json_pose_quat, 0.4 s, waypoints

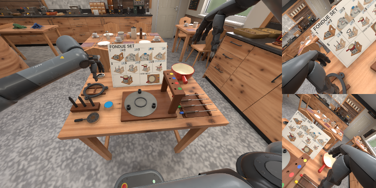R 512 -325 1160, 0 0 -100, 100 0 0, 96, tips 17 -13 122, 29 106 124, 6 107 125, -18 107 121. L 664 185 951, -1 0 -100, -98 17 1, 77, tips 17 0 124, 28 -93 125, 6 -93 125, -13 -40 67. Base. Camera 131 -11 1286, 70 -9 -71, -13 -99 0
{"right": {"position": [0.512, -0.325, 1.160], "rotation": [0.000, 0.707, 0.707, 0.000], "gripper": 0.096, "thumb": [0.017, -0.013, 0.122], "index": [0.029, 0.106, 0.124], "middle": [0.006, 0.107, 0.125], "ring": [-0.018, 0.107, 0.121]}, "left": {"position": [0.664, 0.185, 0.951], "rotation": [0.004, 0.643, -0.766, -0.002], "gripper": 0.077, "thumb": [0.017, 0.000, 0.124], "index": [0.028, -0.093, 0.125], "middle": [0.006, -0.093, 0.125], "ring": [-0.013, -0.040, 0.067]}, "base": [0.000, 0.000, 0.000]}

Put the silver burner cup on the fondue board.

{"right": {"rotation": [-0.001, 0.707, 0.707, 0.000]}, "left": {"position": [0.707, 0.209, 0.910], "rotation": [0.004, 0.622, -0.783, -0.002], "gripper": 0.078, "thumb": [0.017, 0.001, 0.123], "index": [0.028, -0.094, 0.125], "ring": [-0.013, -0.041, 0.066]}}
